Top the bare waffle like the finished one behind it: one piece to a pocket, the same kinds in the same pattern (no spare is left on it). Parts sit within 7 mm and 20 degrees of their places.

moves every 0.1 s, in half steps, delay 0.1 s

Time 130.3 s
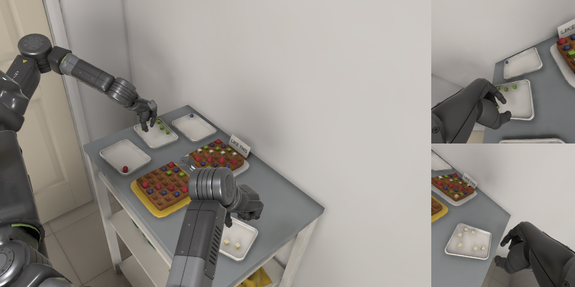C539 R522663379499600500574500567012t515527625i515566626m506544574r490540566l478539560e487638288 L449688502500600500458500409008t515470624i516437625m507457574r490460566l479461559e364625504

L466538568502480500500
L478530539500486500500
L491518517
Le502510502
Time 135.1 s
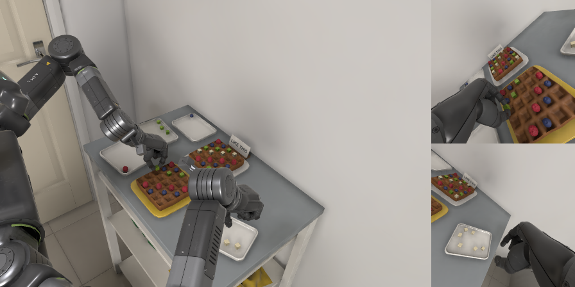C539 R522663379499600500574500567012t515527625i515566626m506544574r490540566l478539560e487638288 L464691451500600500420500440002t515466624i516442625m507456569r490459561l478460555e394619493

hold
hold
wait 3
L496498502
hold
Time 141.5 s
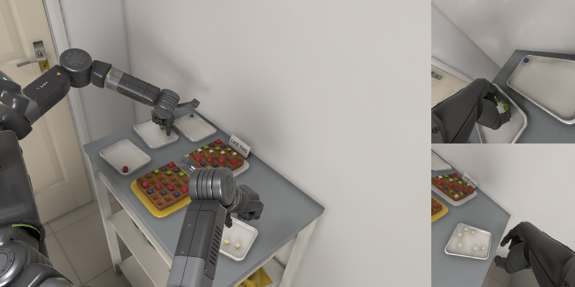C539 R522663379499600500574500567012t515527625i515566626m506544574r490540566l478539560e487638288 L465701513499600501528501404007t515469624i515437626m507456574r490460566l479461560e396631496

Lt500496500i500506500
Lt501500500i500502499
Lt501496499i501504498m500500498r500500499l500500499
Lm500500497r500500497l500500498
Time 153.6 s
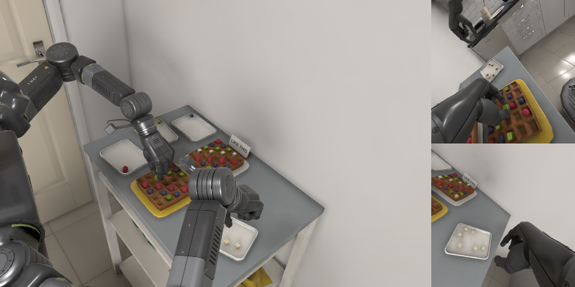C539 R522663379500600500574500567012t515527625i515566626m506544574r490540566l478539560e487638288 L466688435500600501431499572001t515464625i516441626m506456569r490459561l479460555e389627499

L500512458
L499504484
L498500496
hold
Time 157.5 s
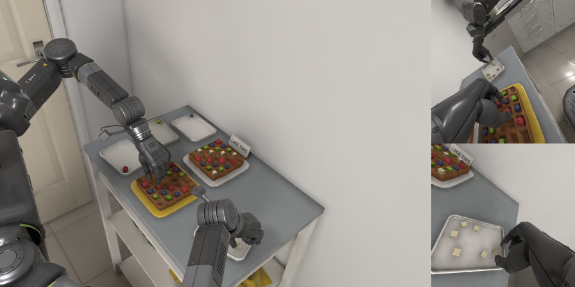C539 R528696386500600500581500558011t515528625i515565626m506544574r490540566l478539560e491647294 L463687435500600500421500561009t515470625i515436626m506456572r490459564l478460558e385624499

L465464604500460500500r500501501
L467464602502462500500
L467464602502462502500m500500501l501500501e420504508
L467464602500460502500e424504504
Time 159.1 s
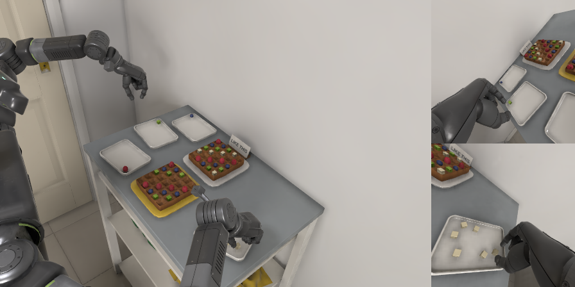C539 R528697386500600500582500558011t515528625i515565626m506544574r490540566l478539560e491647294 L439663510500600500407500462009t515470625i515436626m507456574r490460566l479461560e339628503

hold
hold
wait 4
R498496498 L500496496
hold
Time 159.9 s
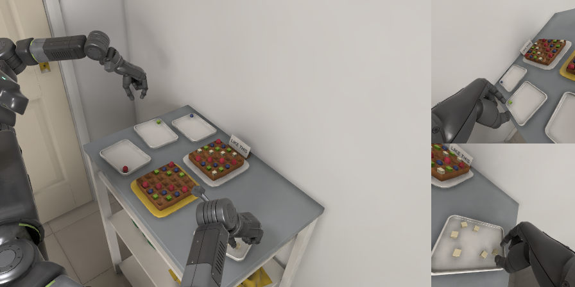C539 R528697386500600500582500558011t515528625i515565626m506544574r490540566l478539560e491647294 L439663510500600501407500462009t515470625i515436626m507456574r490460566l479461560e339628503

hold
L498498498
hold
R498500498
R498510498500502500500
R498520498500504500500
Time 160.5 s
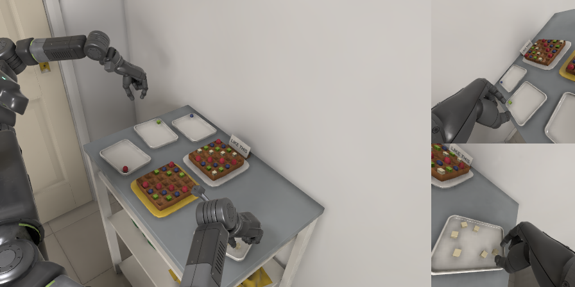C539 R528696386500600500582500558011t515528625i515565626m506544574r490540566l478539560e491647294 L439663510500600501407500462009t515470625i515436626m507456574r490460566l479461560e339628503

R498520498
R500514498
R500508498
hold
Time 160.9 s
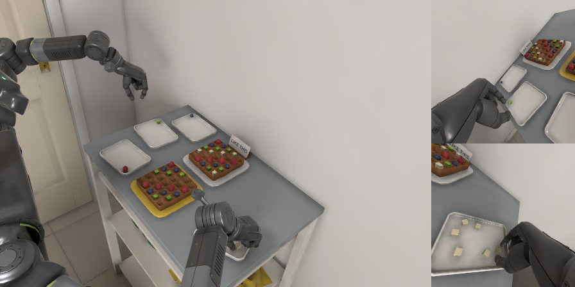C539 R528700386500600500583500556011t515528625i515565626m506544574r490540566l478539560e491649295 L439663510500600501407500462009t515470625i515436626m507456574r490460566l479461560e339628503

hold
hold
Rt500506500i501494500
hold
R498500500t500506500i501494500
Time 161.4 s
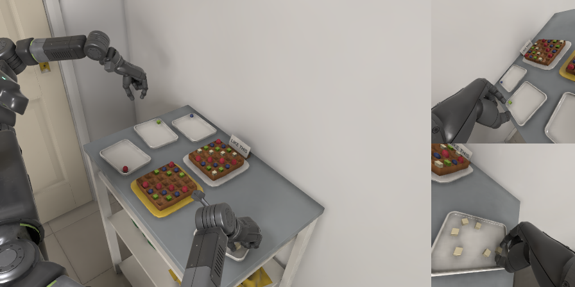C539 R528701386500600500583500556006t515531625i516562626m506544574r490540566l478539560e491649295 L439663510500600501407500462009t515470625i515436626m507456574r490460566l479461560e339628503

Rt500505500i500494500
R498498498t500501499i500498499
Rt500505498i500495498m500500499r500500499l501500499
Rm500500497r500500497l501500497
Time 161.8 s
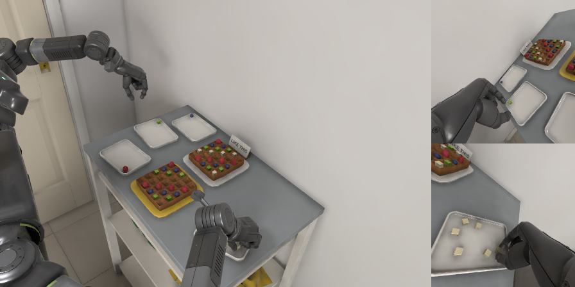C539 R528701386500600500583500556002t515534625i516558626m506544574r490540566l478539560e491649295 L439663510500600501407500462009t515470625i515436626m507456574r490460566l479461560e339628503

Rt501506499i501495499
R500492498m500500497r500500497
R498482500m500500497r500501498l500501498
R492462508
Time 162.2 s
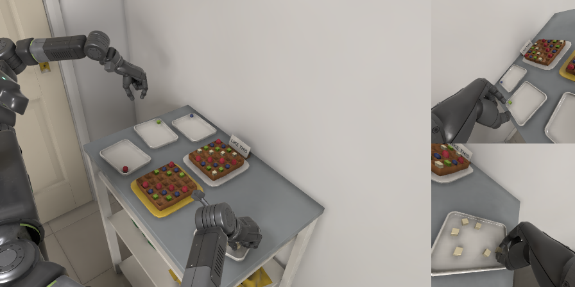C539 R528700386500600500583500556001t515535625i516558626m506544571r490540562l479539557e491649295 L439663510500600501407500462009t515470625i515436626m507456574r490460566l479461560e339628503

R481444523
R465438548500498500500 L498498498
R450444571500496500500
R440462583500496500500
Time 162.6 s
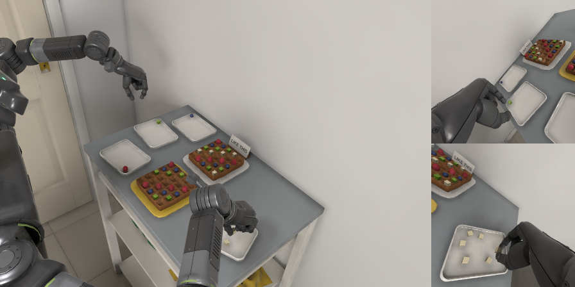C539 R523690393500600500582500557001t515535625i516558626m506544569r490541562l479540555e493646299 L439663510500600501407500462009t515470625i515436626m507456574r490460566l479461560e339628503

R439480587500496500500e524482581
R437492590500494500500e521484585
R437498590e515486593
R437496590502496500500
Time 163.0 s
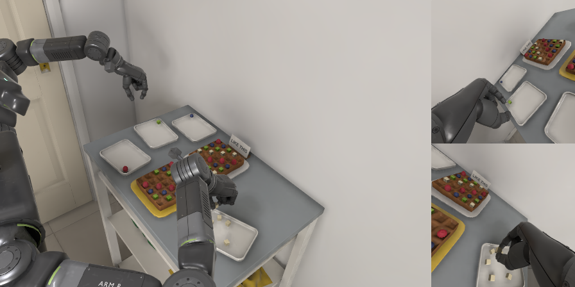C539 R512686410500600500580501560001t515535625i516558626m506544569r490541562l479540555e498642315 L439663510500600500407500462009t515470625i515436626m507456574r490460566l479461560e339629503

R436500586502496500500
R437500588500494500500
R439500587
R444508577502496500500
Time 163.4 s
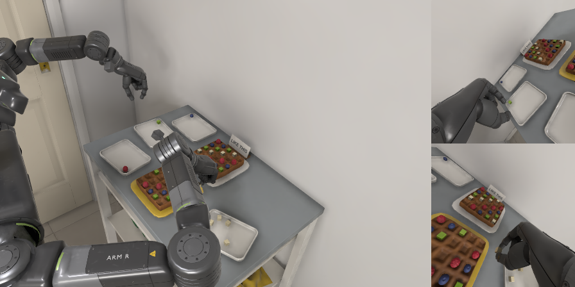C539 R497686431500600499578501563001t515535625i516558626m506544569r490541562l479540555e499640336 L439663510500600501407500462009t515470625i515436626m507456574r490460566l479461560e339628502

R453516563502496500500
R470518536
R487512515
hold
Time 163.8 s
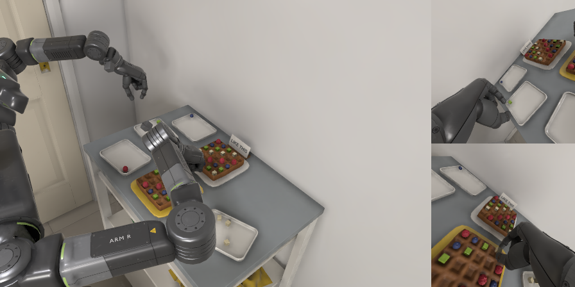C539 R489690443500600500577500564001t515535625i516558626m506544569r490541562l479540555e497641351 L439663510500600500407500462009t515470625i515436626m507456574r490460566l479461560e339628502

hold
hold
hold
hold
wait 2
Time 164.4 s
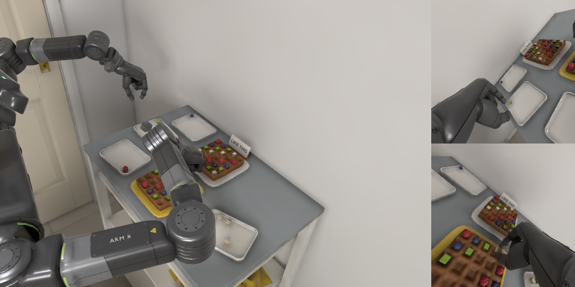C539 R489690443500600500577500564001t515535625i516558626m506544569r490541562l479540555e497642352 L439663510500600500407500462009t515470625i515436626m507456574r490460566l479461560e339628502

hold
hold
R500498496
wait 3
R502508496
R504518496500498500500
R504520496
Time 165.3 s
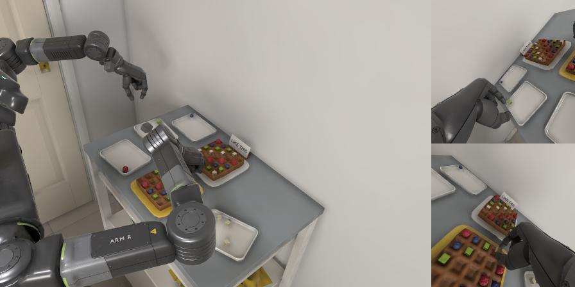C539 R489692443500600500577500564001t515535625i516558626m506544569r490541562l479540555e497642351 L439663510500600500407500462009t515470625i515436626m507456574r490460566l479461560e339628502

R502514498
R498508498
R498502498
hold
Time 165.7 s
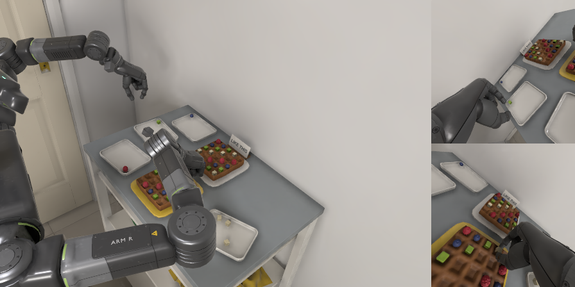C539 R489695443500600500576500565001t515535625i516558626m506544569r490541562l479540555e497644351 L439663510500600501407500462009t515470625i515436626m507456574r490460566l479461560e339628502

hold
Rt500502499i500497499
Rt500499500i500499500
R500500498i500501500
R500498498t500499500i500502500
R498494496t500498500i500503500
R500486496t500497500i499503500
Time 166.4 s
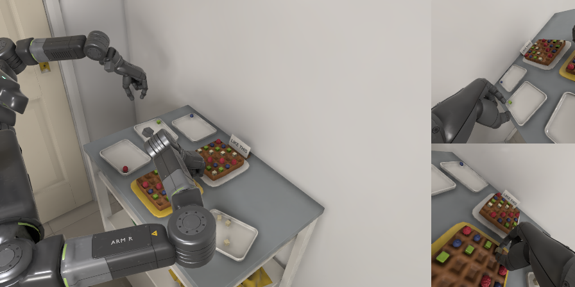C539 R490695443500600500576500565003t515533625i516559626m506544569r490541562l479540555e497644351 L439663510500600501407500462009t515470625i515436626m507456574r490460566l479461560e339628502

R503474488t500495500i499506500m500500502r500500502l500500501
R509466476500498500500t500497500m500499503l500499502
R517470449500494500500i499503500m500499503l500499503
R528482426500492500500m500500502r500500502
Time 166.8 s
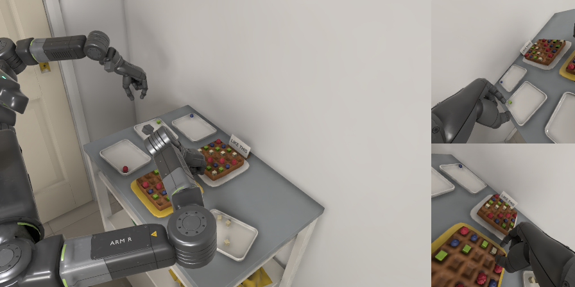C539 R490690441500600500576500565010t515529625i515565626m506544571r490541563l479540556e497642348 L439663510500600500407500462009t515470625i515436626m507456574r490460566l479461560e339628502

R533492412500492500500m500500502l500500502
R535496408500492500500r500500502
R533498410500492500500
R533500410500492500500
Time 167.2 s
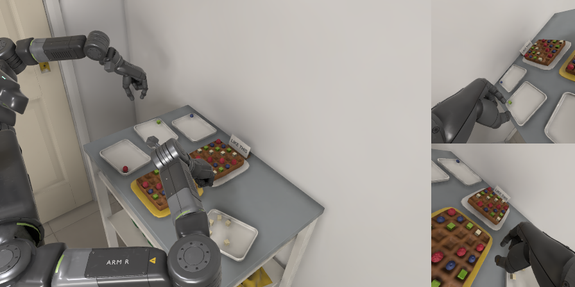C539 R497688424500600500572500569011t515528625i515566626m506543573r490541565l478539559e499642329 L439663510500600501407500462009t515470625i515436626m507456574r490460566l479461560e339628502

R535506410500492500500
R535514410500492500500
R532528418500492500500
R526536430500494500500
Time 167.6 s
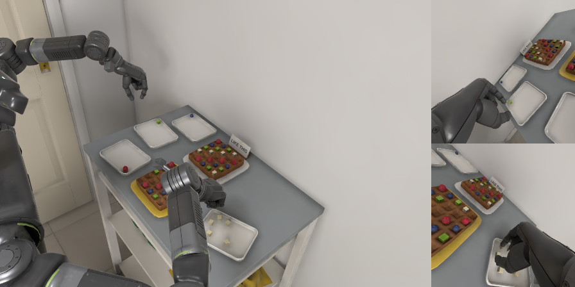C539 R503689408500600500568500573011t515528625i515566626m506543574r490541566l478539559e496645308 L439663510500600500407500462009t515470625i515436626m507456574r490460566l479461560e339628503

R514530457
R505518482500498500500
hold
R500502498
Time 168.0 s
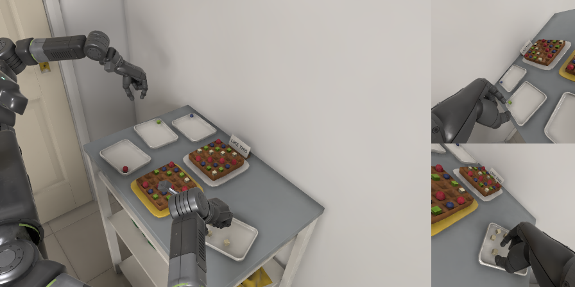C539 R508696396500600501565499576011t515528625i515566626m506543574r490541566l478539559e492648298 L439663510500600501407500462009t515470625i515436626m507456574r490460566l479461560e339628503

hold
R500498498
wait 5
R498498500
hold
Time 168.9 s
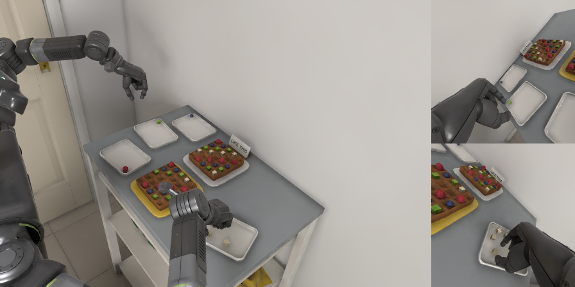C539 R508696396500600500565500576011t515528625i515566626m506543574r490541566l478539559e492648297 L439663510500600501407500462009t515470625i515436626m507456574r490460566l479461560e339628503

hold
hold
R498510500
R498520502
R498522500
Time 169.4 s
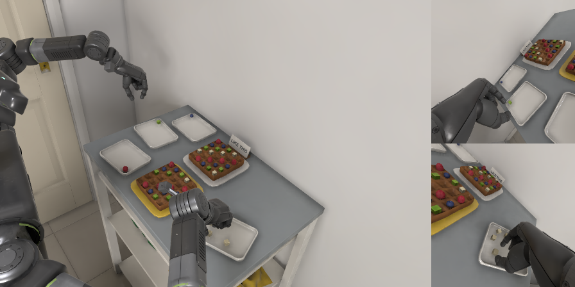C539 R508697396500600500565500576011t515528625i515566626m506543574r490541566l478539559e493648298 L439663510500600501407500462009t515470625i515436626m507456574r490460566l479461560e339628503

R498514498
R498506498
hold
hold
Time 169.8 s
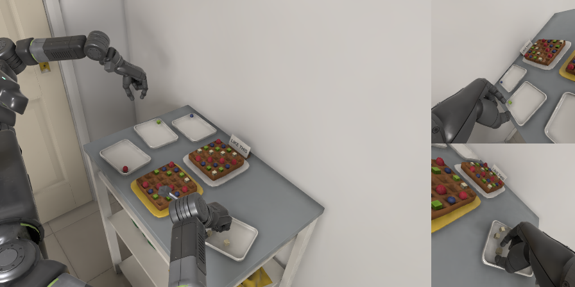C539 R508701396500600500565500576011t515528625i515566626m506543574r490541566l478539559e493650298 L439663510500600501407500462009t515470625i515436626m507456574r490460566l479461560e339628503

R500500498t500504500i501495500
Rt500506500i501492500
R500500498t500506500i501492500
Rt500506499i501492499
Rt500502499i500496499
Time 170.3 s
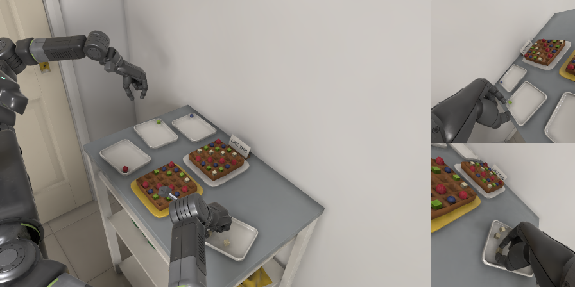C539 R508701396500600500565500576003t515533625i516559626m506543574r490541566l478539559e493650298 L439663510500600501407500462009t515470625i515436626m507456574r490460566l479461560e339628503

Rt501505498i501493498m500500499r500500499l501500499
Ri501494498m500500497r500500497l501500498
Rt501506498l500500497
R498492498t500505499m500500497r499500497
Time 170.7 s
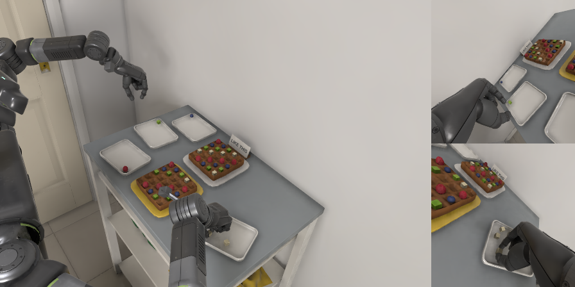C539 R508701396500600500565500576001t515534624i516557626m506543573r491541565l479539558e493650298 L439663510500600501407500462009t515470625i515436626m507456574r490460566l479461560e339628503

R498482500e502486504
R494462508500502500500
R485444521500504500500m500501498r500501499l501501499
R469436548500508500500
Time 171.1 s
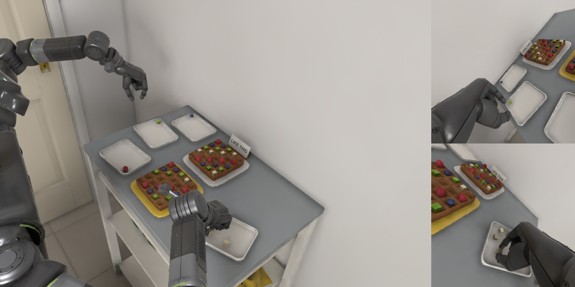C539 R508698397500600500566500575001t515533624i516557626m506543570r490541562l478539556e493648299 L439663510500600500407500462009t515470625i515436626m507456574r490460566l479461560e339629503

R454444571500510500500
R446462585500510500500
R443480589500510500500
R445492589500510500500
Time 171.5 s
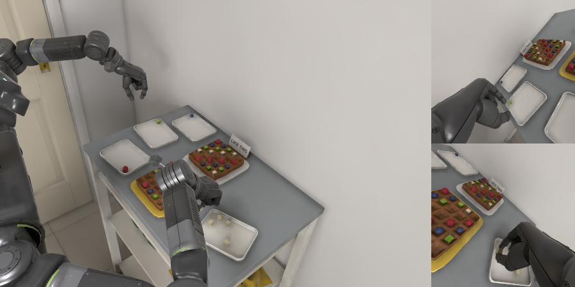C539 R499687411500600500570500571002t515533625i516557626m506544568r490541561l479541555e498642315 L439663510500600501407500462009t515470625i515436626m507456574r490460566l479461560e339629503

R443498589500510500500
R443500587500510500500e492484619
R444502585500510500500
R450508577502510500500
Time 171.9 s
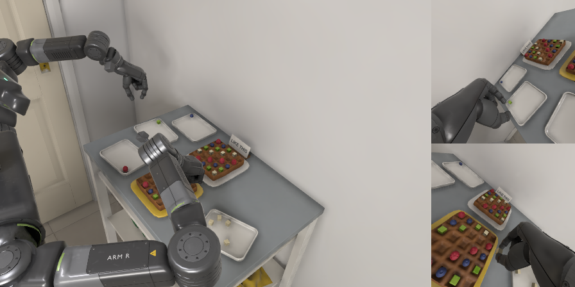C539 R488686430500600500576501566002t515533625i516557626m506544568r490541561l479541555e499640339 L439663510500600501407500462009t515470625i515436626m507456574r490460566l479461560e339629503

R457518562502510500500
R474516537
R489512515500502500500
hold
